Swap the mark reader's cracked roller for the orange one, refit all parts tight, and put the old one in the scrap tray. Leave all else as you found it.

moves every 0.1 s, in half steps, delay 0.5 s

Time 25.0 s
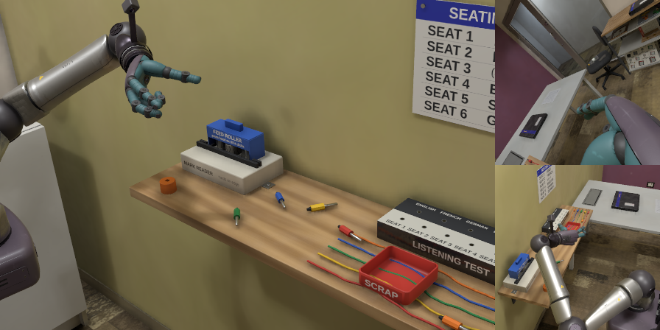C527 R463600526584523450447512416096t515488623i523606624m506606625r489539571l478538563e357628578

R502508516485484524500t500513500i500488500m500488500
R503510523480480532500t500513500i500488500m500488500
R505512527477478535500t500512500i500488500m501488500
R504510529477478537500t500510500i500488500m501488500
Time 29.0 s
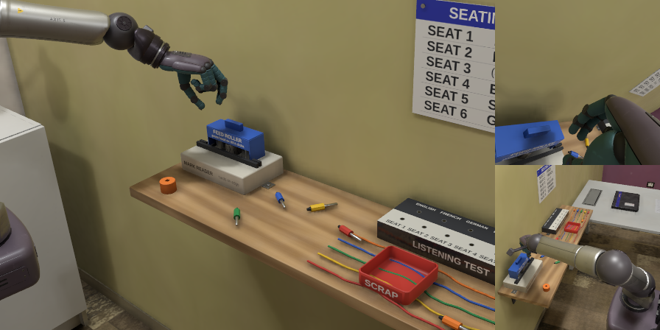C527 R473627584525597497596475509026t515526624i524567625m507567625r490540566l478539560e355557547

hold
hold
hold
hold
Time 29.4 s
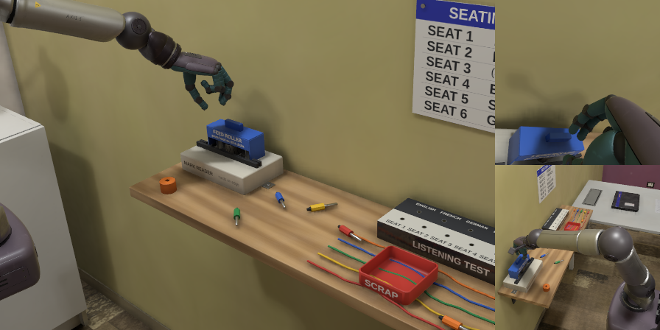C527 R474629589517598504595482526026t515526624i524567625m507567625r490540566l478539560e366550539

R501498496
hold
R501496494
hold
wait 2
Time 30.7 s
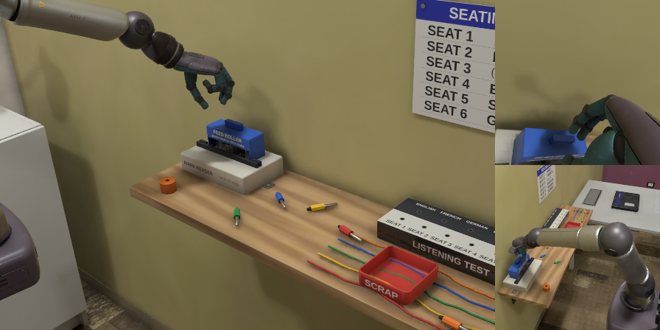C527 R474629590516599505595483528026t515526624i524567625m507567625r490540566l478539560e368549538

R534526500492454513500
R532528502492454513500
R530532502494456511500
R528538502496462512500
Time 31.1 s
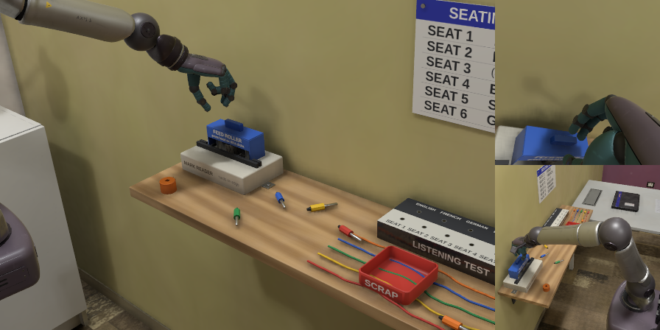C527 R476632590513599504591487538026t515526624i524567625m507567625r490540566l478539560e377547533

R520538499499472508500
R512536498499482506500
hold
R500512498
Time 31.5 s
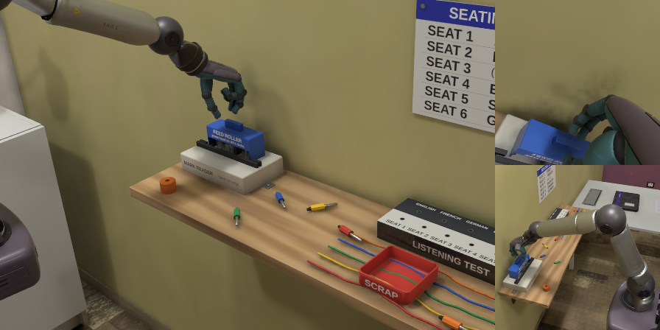C527 R481636591505600501580496560026t515526624i524567625m507567625r490540566l478539560e394547527

hold
hold
hold
hold
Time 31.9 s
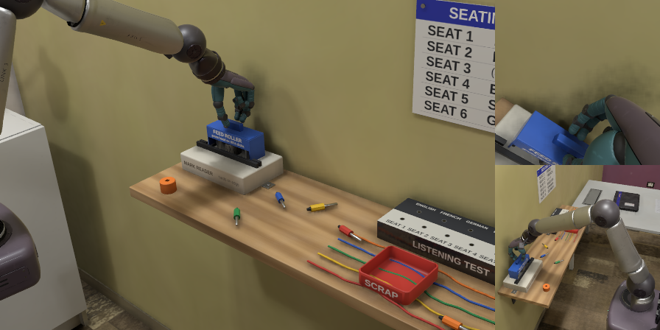C527 R484643591500600500570500571026t515526624i524567625m507567625r490540566l478539560e403549524

hold
hold
R498500500
hold
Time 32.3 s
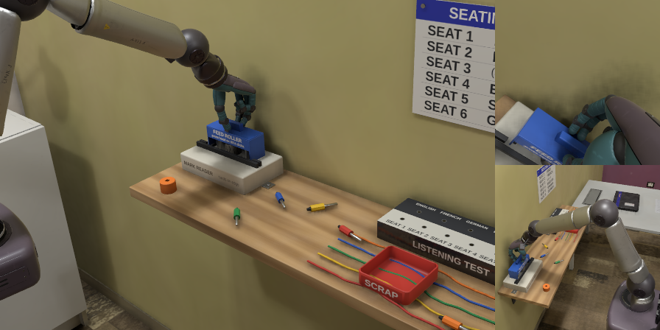C527 R484644591500600500569500572026t515526624i524567625m507567625r490540566l478539560e403549524

hold
hold
R500498498
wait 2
Rt500505500i500495500m500495500
hold
Ri500495500m500494500
Rt500504500i500495500m500494500
Rt500504500i500495500m500494500
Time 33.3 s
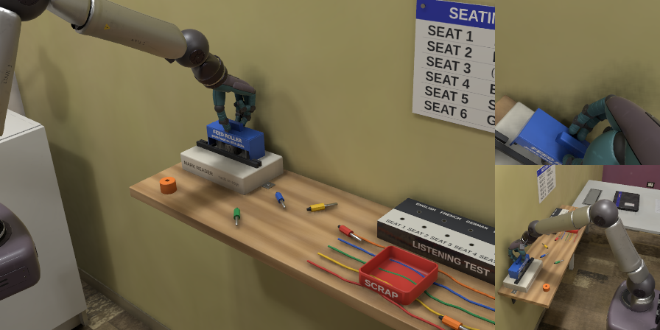C527 R484644591500600500569500572026t515526624i524567625m507567625r490540566l478539560e403550524

Rt500504500i500495500m500494500
Rt500504500i500494500m500499499
Rt500505499i499497499m499496498
Rt502516494i498492496m499490495r500500498l501501498
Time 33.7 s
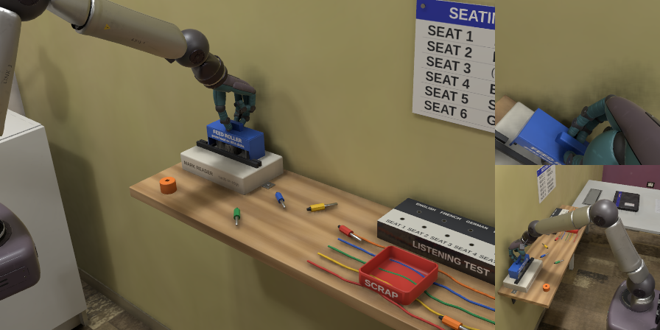C527 R484644591500600500569500572014t515532624i524561626m507560626r490540566l478539560e403550524

Rt503527488i497487494m499485493r500500497
R497498496t504529487i497485494m499484492l501501497
R495494493i497485494m498484492r500500497
R493488493t503528487r500500497l500500498
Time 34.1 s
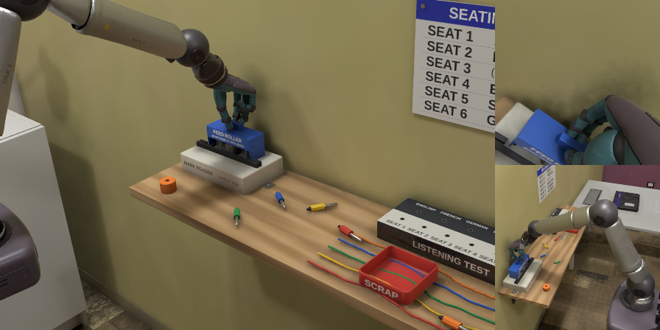C527 R484644591500600500569500572009t515534625i524558626m507558626r490540566l478539560e403550524

R493482491i497484493m499483491l500500498
R495470491r500500497l500500498
R497458494
R502442498i499485494r499500497l500501498
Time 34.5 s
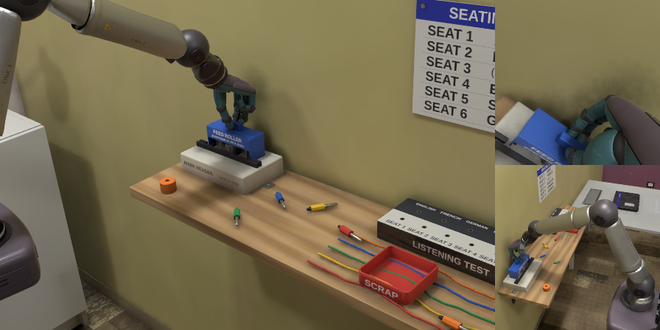C527 R484644591500600500569500572006t515536624i523558625m506557626r491540563l479540556e403549524

R503420496
R512414473
R522432436m503486493r500501499l500501498
R535460402
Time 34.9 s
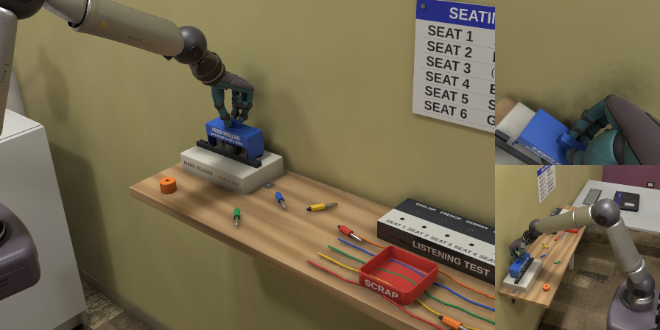C527 R483640590500600500569500572006t514536624i522557625m502556625r491540559l479540554e401548523

R542484378
R545496369t502529487r500501499
R546502363
R546504363
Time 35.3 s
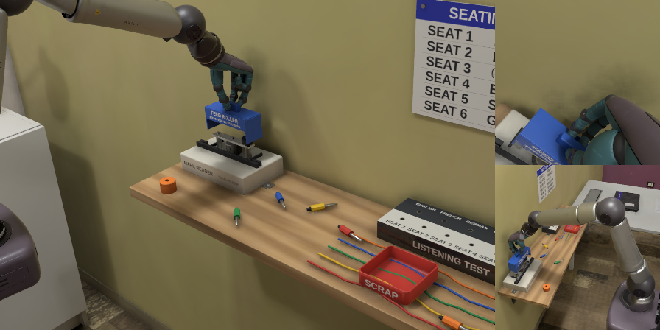C527 R484629588500600500569500572006t515535624i524557625m504556625r490541557l478541552e398546520

R546506363r500502499e517498460
R546506363
R548506363
R548506363
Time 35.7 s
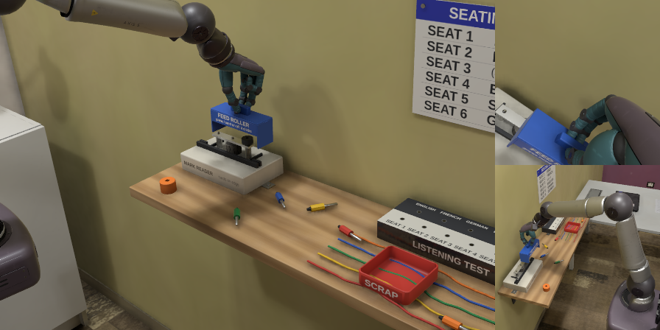C527 R491627568500600500569500572006t515536624i524556625m508557626r490542556l478542551e400543511

R548506365
R543518373
R537542386
R528568413
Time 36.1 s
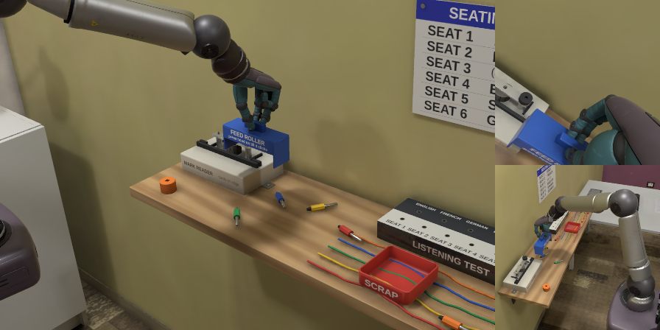C527 R499628547500600500569500572006t515536624i524556625m508557626r490543556l478542551e403543504

R519592444
R508600473
R502596488
R499576496
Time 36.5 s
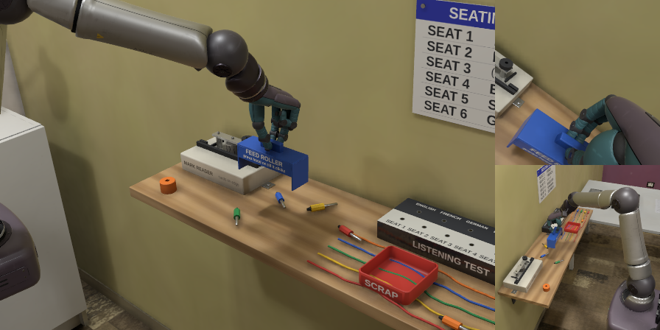C527 R506631526500600500569500572006t515536624i524556625m508557626r490544556l478542551e409545498

R498554498
R498536500
R496526499t503529487
R498518500
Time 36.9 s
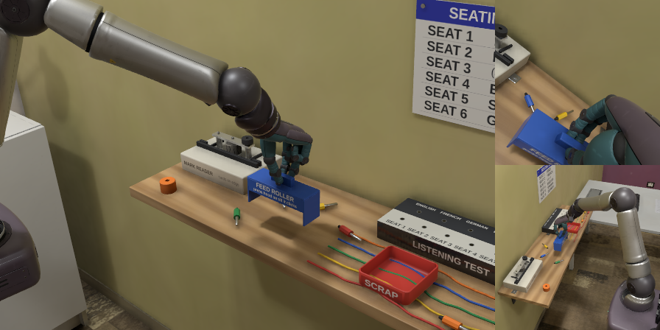C527 R509646519500600500569500572006t515536624i524556625m508557626r490544556l478542551e416549494

hold
R498502500
hold
hold
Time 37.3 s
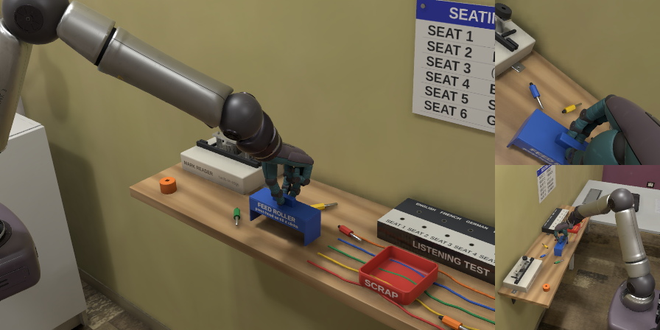C527 R509654519500600500569500572006t515536624i524556625m508557626r490544556l478542551e420552493

hold
hold
R498498502
hold
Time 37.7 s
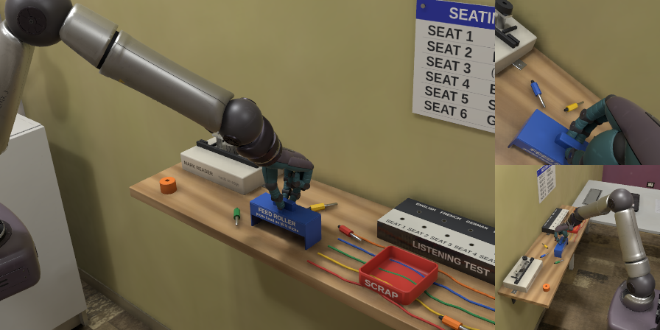C527 R509655519500600500569500572006t515536624i524556625m508557626r490544556l478542551e421552493

hold
Rt502515494i498493497m498492496
Rt500499500i500499500m500499500
Rt500498500i500502500m500502500
Rt500497500i500504500m501504500
Rt500492500i501511500m500512499r500499502l500499501
Rt500488500i500513500m499514499r500496504l501497503
Rt500492500i499509500m499510500r500499505l500499504
Rm499503500r500499503l500499503
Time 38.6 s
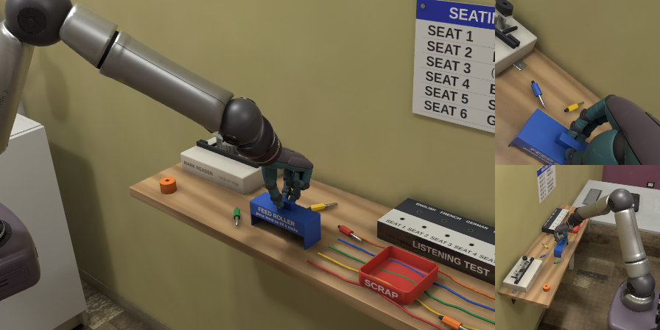C527 R509655520500600500569500572009t515533624i524557625m508557626r490544556l478542551e420552493

Rr500501504l500501504
Rr500500504l501499504
Rl501499504
R498496500r500500502
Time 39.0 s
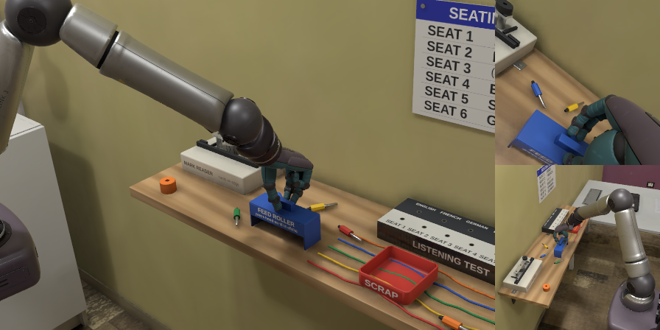C527 R509655520500600500569500572031t515524624i525569625m507570625r490541558l478540553e420552493

R498490500500502500500t500501500
R498478500500504500500r500499501
R498456500500510498500
R496428503500518498500r500499501
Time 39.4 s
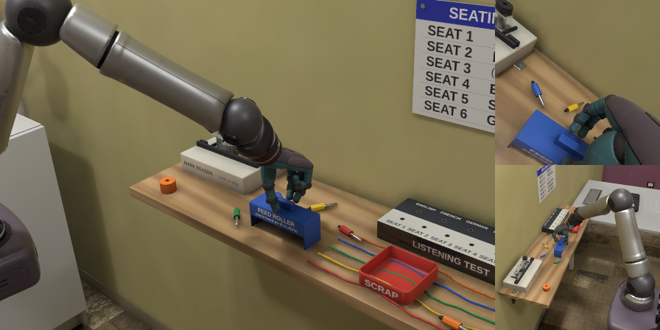C527 R509655520500600500569500572034t515522624i524571625m507571625r490541564l479539558e421552493

R492418515501526494500
R485424534503536490500
R481446550506542487500
R476466561506544483500
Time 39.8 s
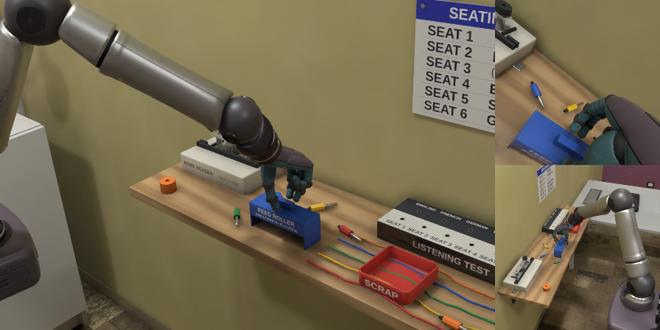C527 R509653520500600500570500571033t515523624i524571625m507571625r490541565l479539559e419551494

R475478567507544481500
R473484569507544481500
R475486567507542481500
R475488565506540483500
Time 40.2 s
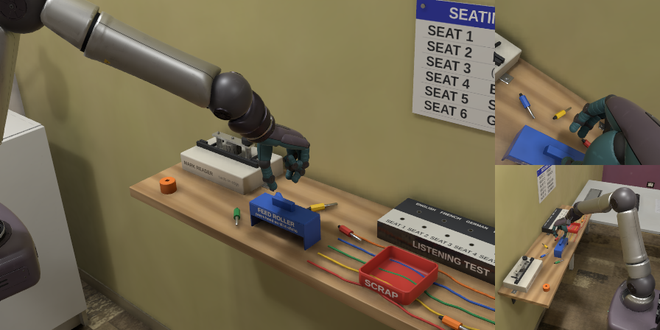C527 R508642523503600501580497560033t515523624i524571625m507571625r490540566l479539559e409545498

R478490564506538485500
R477492568506536489500e435526629
R476492574505534493500
R475490581505534495500
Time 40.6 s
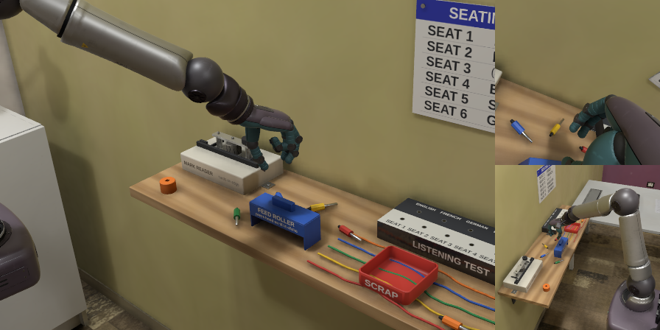C527 R505638533513599502591487539033t515523624i524571625m507571625r490540566l479539559e400543507

R473490599504536501500
R469494617503536508500
R466498633504532519500e443600630
R464506634503528527500e473588597
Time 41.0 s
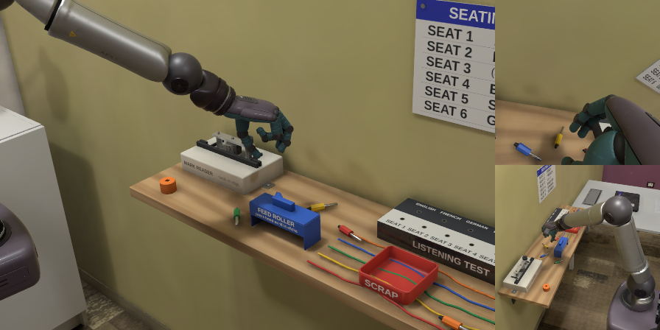C527 R502637543521598502596479518033t515523624i524571625m507571625r490540566l479539559e390545526

R468520623502528531500
R472536603502528529500
R481548568503526521500
R489552535502524512500
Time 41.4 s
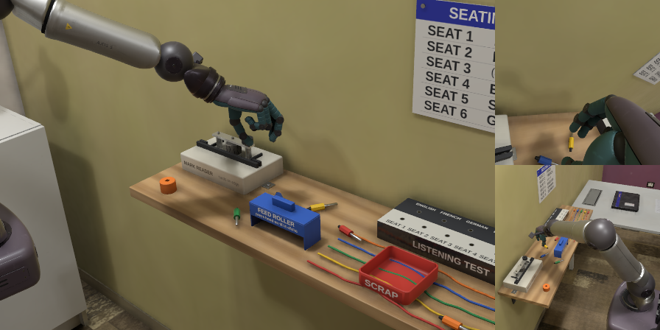C527 R497637559519598500598481499033t515523624i524571625m507571625r490540566l479539559e378559550

R496546512
R500538502
R500524498
hold
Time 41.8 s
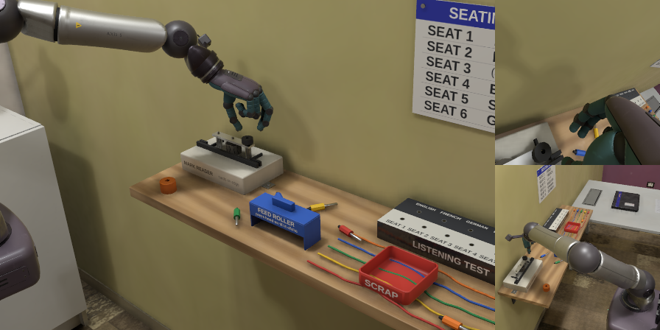C527 R492640579504600499599496484033t515523624i524571625m507571625r490540566l479539559e378571561

hold
hold
hold
hold
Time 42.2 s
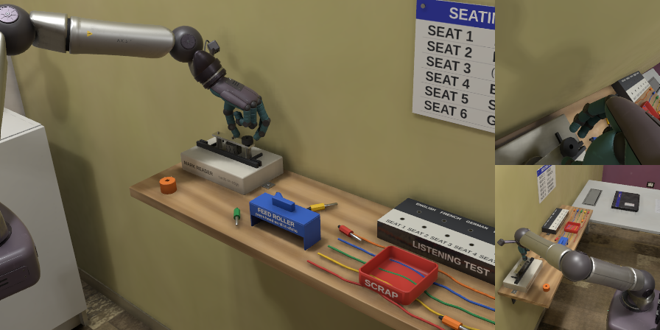C527 R491648582500600500597500476033t515523624i524571625m507571625r490540566l479539559e380576564

hold
R501498496
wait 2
Rt500504500i500495500m500495500
hold
Rt500504500i500495500m500495500
Rt500504500i500495500m500495500
Ri500495500m500495500
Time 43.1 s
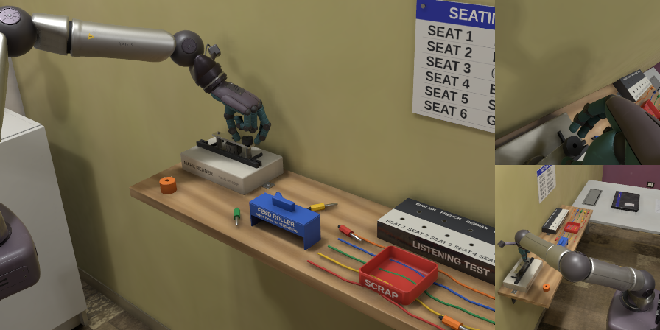C527 R491649582500600500597500476033t515523624i524571625m507571625r490540566l479539559e380576564

Rt500499500i500495500m500495500
Rt500501500i500499500m500499500
R499500496t500508498i499497499m499496498r500500499
Rt501516496i499495498m499494497r500500497l500500498
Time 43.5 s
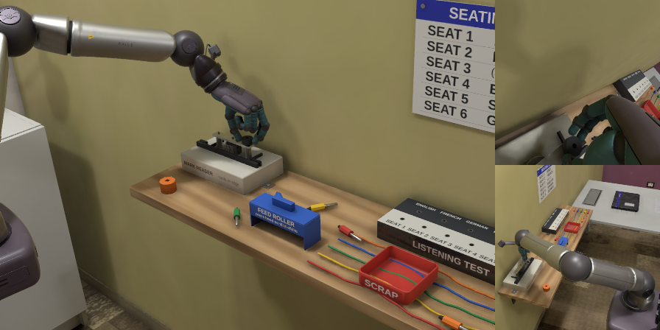C527 R491649582500600500597500476023t515527624i524565625m507565625r490540566l479539559e380576564

Rt501520494i499492497m499491496l501500497
R499498496500492500500r500500497
R501498496500478500500i499491497m500490496r500500497l501501497
R501500496500456500500
R501500496500432500500r500500497l500500498
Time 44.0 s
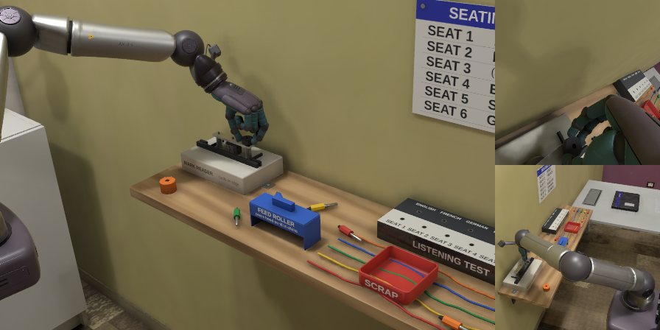C527 R491649582500600500597500476019t516528624i523562625m506563626r490540565l479539559e380576564

R501502496500412500500r500500497l500500498
R499502496500398500500
R499502496500390500500e611408345
R498500498500386500500r499501498l500501498
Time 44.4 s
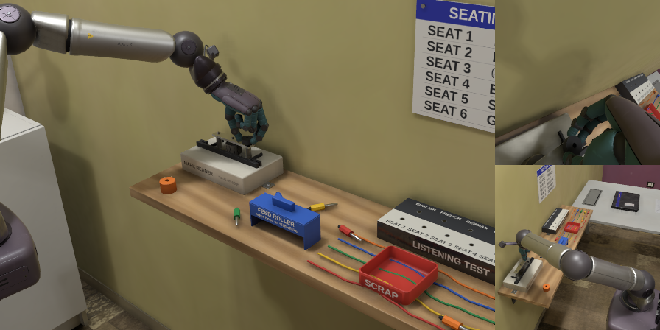C527 R491649582500600500599500485018t516529624i524561625m506563625r491540561l479540555e381573562

R498500498502384500500
R498498498502378498500
R498498498504370501500t498518495r500502499l500501499e619518395
R500498498504362501500
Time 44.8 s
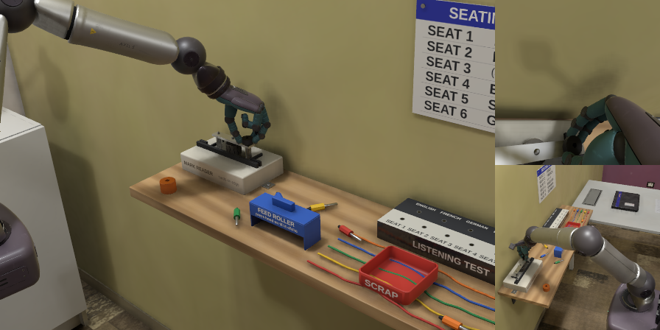C527 R491649582499600499594501535018t517529624i524561625m506562625r491540558l479540553e393557544

R501498496504358501500
R501498496504356501500
R501500496504356503500
R501500496502366502500
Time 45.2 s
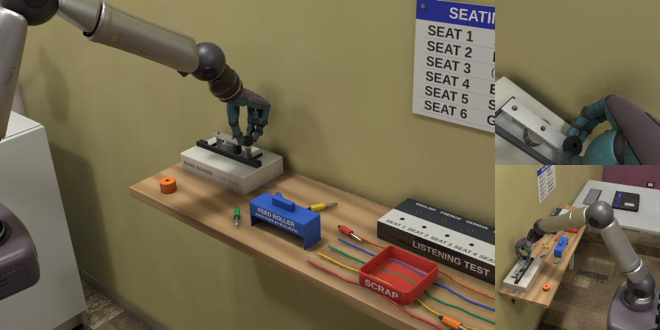C527 R491649582500600498553502585017t517529624i524561625m506562625r490541557l478541551e411553522

R503500494502386502500
R503500494502418502500
R501500496500452502500
R501500496
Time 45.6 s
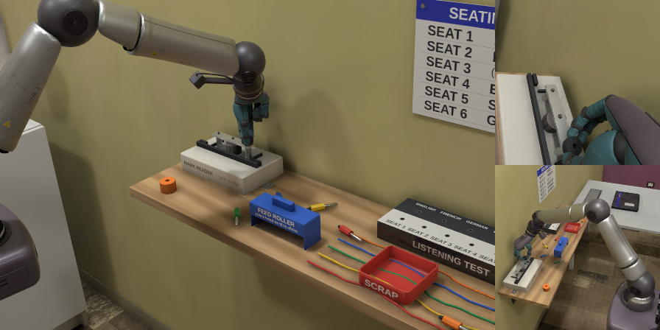C527 R491649582501600499479501598018t516528624i524560625m506562625r490542556l478541551e428564517

Rt497518494
hold
hold
R501500496500504500500t498514496i498494498m500493497
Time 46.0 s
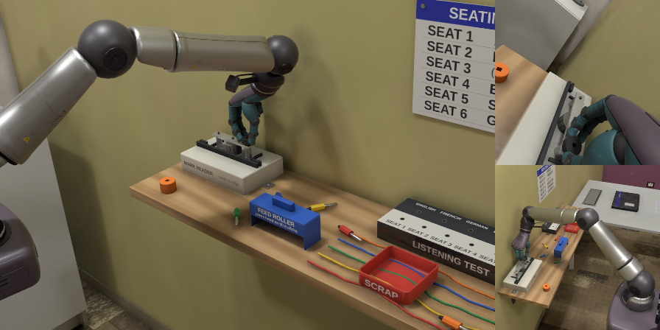C527 R491649582500600500433500574018t517529624i524561625m507562625r490542556l478541551e438578520

R501500496500512500500t500505499i499498499m500497499
R501500496500534500500t500499500i500501500m500501500
R500500498500562500500t500497500i501503500m500503500e464442481
R500500498500596500500t500495500i500504500m500504500
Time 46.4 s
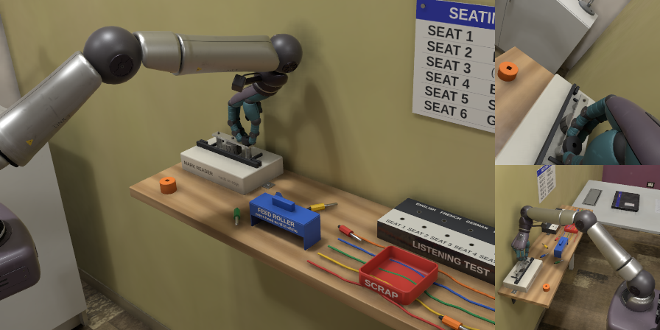C527 R491649581500600500430500572018t516529624i524561625m507563625r490542556l478541551e439579521

R500500498500624500500t500495500i500506500m500505500r500500503l500500503
R498498498500640500500t499498500i499506500m499503500r500499504l500499503
R497498496500648498500i499503500r500500505l501498506
R497498494500648498500i499500500r500500504l500499504e384422535
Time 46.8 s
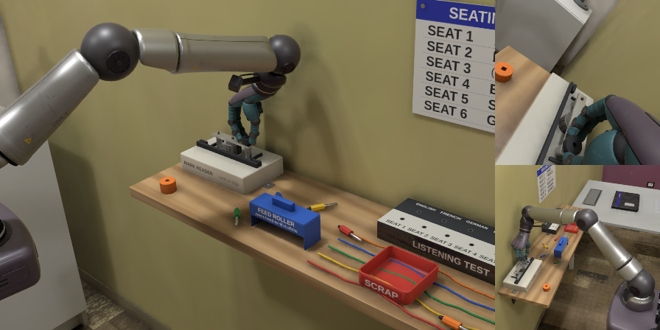C527 R491649581500600500441500581022t516528624i525564625m507566626r490542556l478541551e436574519

R497498496500646498500i500499500r500500503l500500503
R499498496502638498500l500500502
R500496498503626496500r500500502
R500496498501618496500
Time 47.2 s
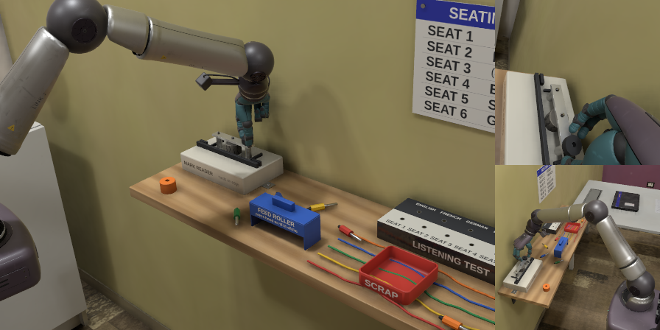C527 R491649582499600499507501600031t515524624i524570625m506570626r490542560l478540555e423559516

R500494500501616496500r500499502l501500501e369564668
R500492502499618496500
R499488504499614496500
R499486506499604494500r500499501
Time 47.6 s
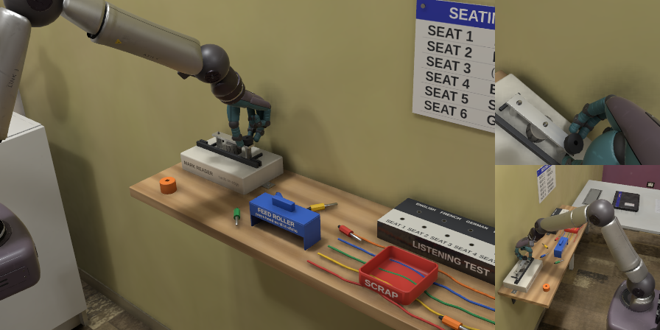C527 R491650581498600499575502567030t515524624i524569625m506570626r490542563l478540558e405552528

R497488504499578496500
hold
R498496500498520498500
hold
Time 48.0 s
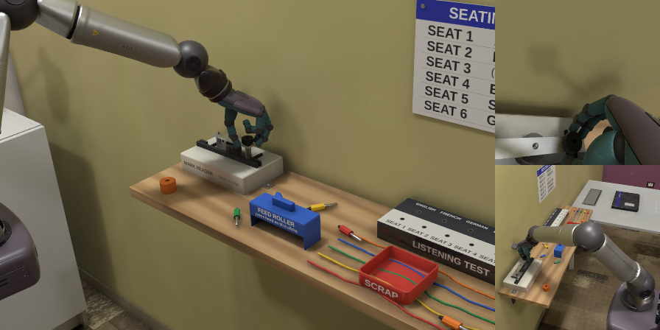C527 R491650580498600500600502510030t515524624i524569625m506570626r490541565l479540559e386563553

hold
hold
Rt500505500i500495500m500494500
hold
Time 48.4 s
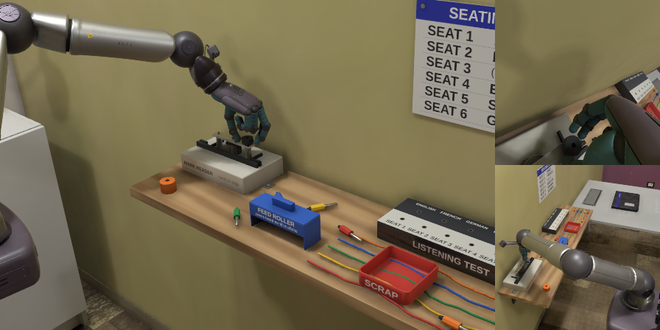C527 R491649581500600500597500476030t515524624i524569625m506570626r490540566l479540559e380575564

Rt500505500i500495500m500494500
Rt500499500i500495500m500494500
Rt500499500i500499500m500494500
Rt500505499i499498500m500498499
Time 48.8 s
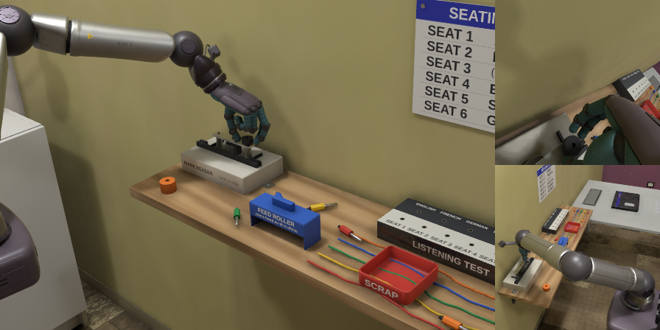C527 R491649581501600500597499475028t515525624i524568625m506568626r490540566l479540559e380576564

Rt501512497i499497498m500497497r500501498l500500499
Rt501512497r500500497l500500497
R500498498500496500500i500496499r500500497
R500498498500482500500i499495499m500495498r500500497l501500498
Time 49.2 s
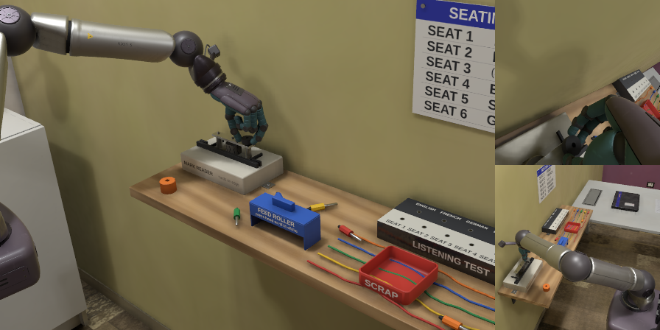C527 R491649581501600500597499475022t515526625i524564626m506562627r490540566l479540559e380576564

R500498498500462500500r500500497l501501498
R501500496500438502500r500500497l501501498
R501500496500418502500r500500497l500500498
R501500496500402502500r500500497l500500498
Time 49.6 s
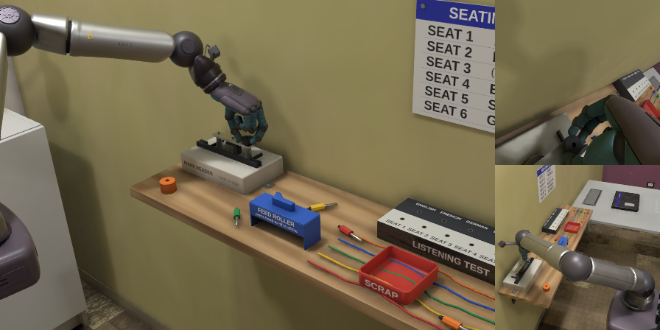C527 R491649581501600500597499476019t515529624i524564625m506563625r490540563l479540557e380576564

R498500498502394500500t500511497l500500498
R498500498502390498500t499513496i499494498r499501498l500501498
R498498498502390498500t499514496i499493498m500495498e617456350
R498498498502388498500l500501499
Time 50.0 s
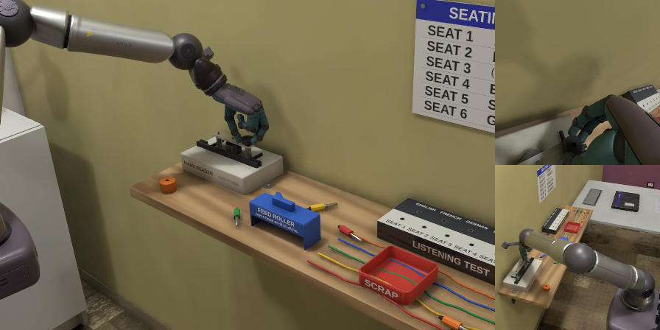C527 R491649581499600499600501503019t516529624i523564625m506562625r491540560l479540554e384566556

R498498498502380498500m500494498r500501499
R498498498502368500500
R498498498502360500500
R498498498504356503500r500501499e613576468
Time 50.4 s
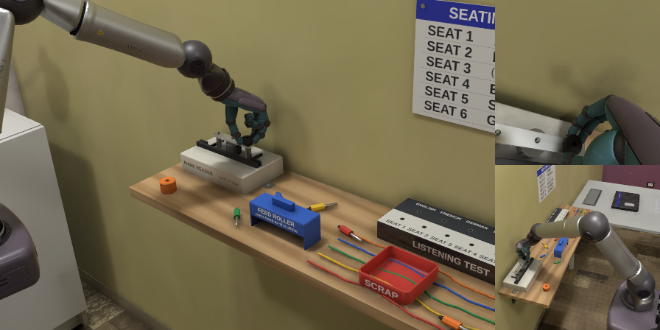C527 R491649581499600499582501557018t516530624i524564625m506562625r490541557l479541552e401552532

R498498498504356503500
R499498496502360502500
R499498496502378502500
R499498496500400502500
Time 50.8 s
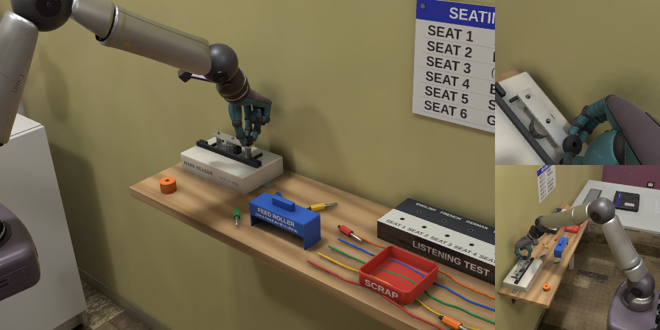C527 R491649581501600498527502596019t515529624i524564625m506562625r490542557l478542551e418556517

R499498496500436502500
hold
hold
R499500496500496500500
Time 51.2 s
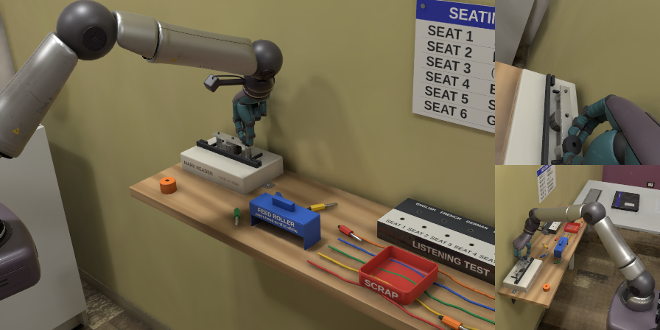C527 R491649582501600500453500589019t515529624i524564625m506562625r490542556l478542551e434570517

hold
hold
hold
R498498498500504500500t500507498i500496499m500497499
